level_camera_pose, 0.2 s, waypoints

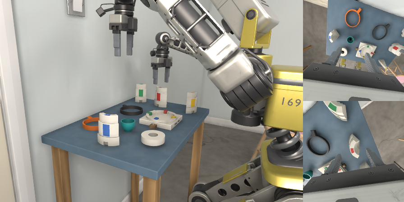R 56 200 1110, 0 100 0, 69 0 73, 75. L -96 46 797, 0 100 0, 40 0 91, 70. Base. Camera 333, 1 27 96, 100 -4 0
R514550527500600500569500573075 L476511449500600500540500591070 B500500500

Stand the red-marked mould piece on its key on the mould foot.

R514552527500600500569500573038 L474519442500600500538500592038
